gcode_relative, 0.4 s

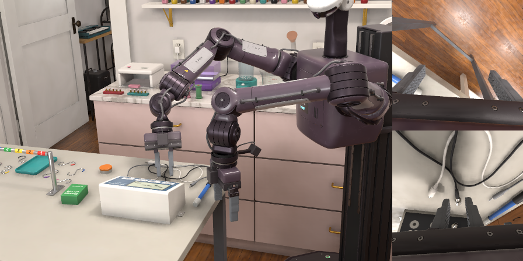R 632 32 37, 10 49 -87, -98 21 0, 26. L 527 276 29, 0 0 -100, 0 100 0, 110. Camera 919 1409 688, -26 -90 -35, -96 29 -4

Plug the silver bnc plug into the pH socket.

T1 G91 G1 X0.2 Y2.2 Z-18.6 A0.0 B-0.4 C0.1 S25.8
